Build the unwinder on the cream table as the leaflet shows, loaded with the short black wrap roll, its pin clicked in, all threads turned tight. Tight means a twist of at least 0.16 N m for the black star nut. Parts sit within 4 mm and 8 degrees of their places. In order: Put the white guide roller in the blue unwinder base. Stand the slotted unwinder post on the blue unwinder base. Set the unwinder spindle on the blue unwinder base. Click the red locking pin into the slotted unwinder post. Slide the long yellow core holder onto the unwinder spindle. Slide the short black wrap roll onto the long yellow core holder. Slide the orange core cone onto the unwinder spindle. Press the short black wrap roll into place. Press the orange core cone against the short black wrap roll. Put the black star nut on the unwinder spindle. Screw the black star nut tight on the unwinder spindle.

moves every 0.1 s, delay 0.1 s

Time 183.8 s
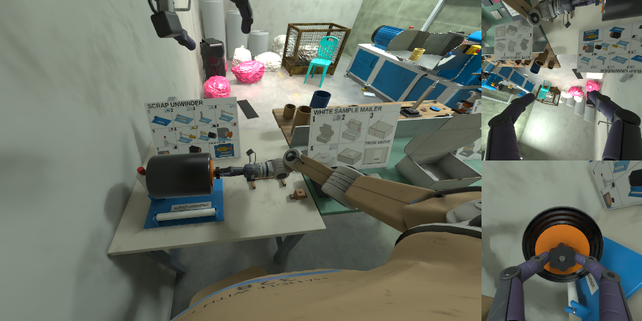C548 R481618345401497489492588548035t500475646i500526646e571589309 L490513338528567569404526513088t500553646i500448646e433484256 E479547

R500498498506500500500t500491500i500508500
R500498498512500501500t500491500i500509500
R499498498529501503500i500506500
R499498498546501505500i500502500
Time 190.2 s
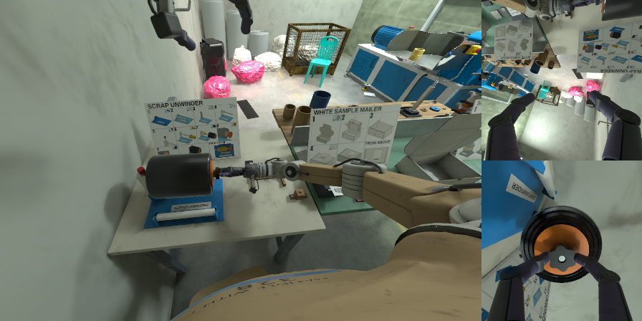C548 R481618345401497489507407464034t500475646i500525646e581584311 L490513338528567569404526513088t500553646i500448646e433484256 E479547

R500498499443499494500
R500498499443499493500
R500498499444498494500
R500498499443498494500
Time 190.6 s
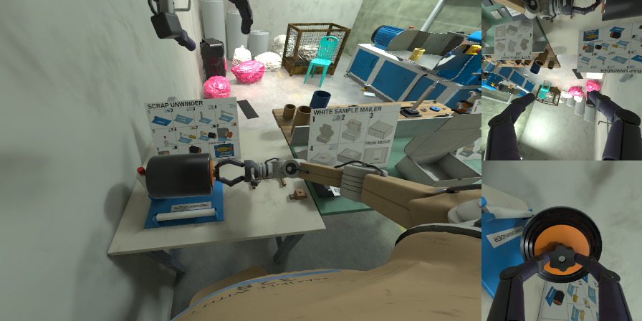C548 R480619345401497489498410544034t500475646i500525646e580586310 L490513338528567569404526513088t500553646i500448646e433484256 E479547

R500498498443498494500
R500498498444498493500
R500498498443498494500
R500498499444498494500e491500501
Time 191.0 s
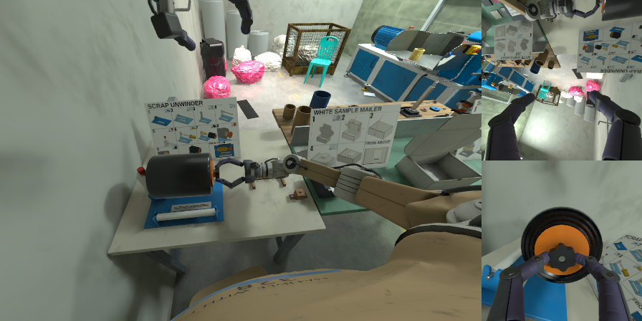C548 R481619345401497489490473596034t500475646i500525646e578588309 L490513338528567569404526513088t500553646i500448646e433484256 E479547

R500498499443498494500
R500498499444498494500
R500498498444498494500
R500498498447498494500
